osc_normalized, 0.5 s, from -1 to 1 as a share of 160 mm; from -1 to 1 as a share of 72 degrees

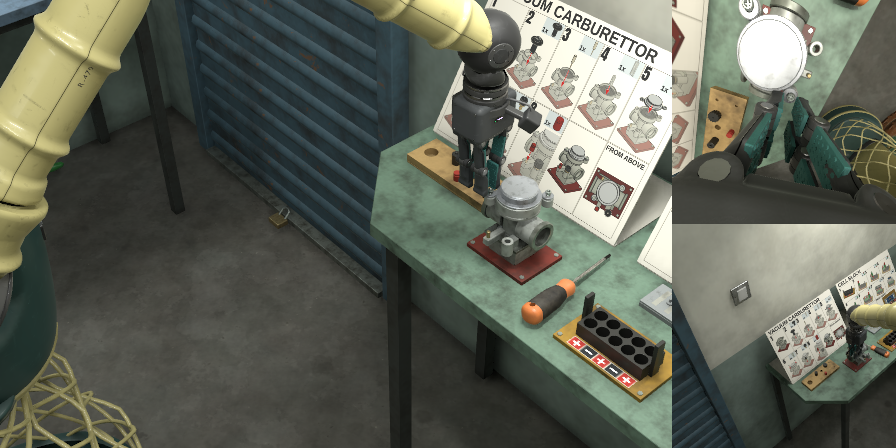R 821 -212 138, 0 0 -100, -96 -28 0, 13. Camera 176 -1190 1051, 29 70 -65, 90 -42 -5

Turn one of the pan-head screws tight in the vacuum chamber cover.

[-0.090, -0.089, 0.005, 0.002, -0.002, 0.764, 0.75]
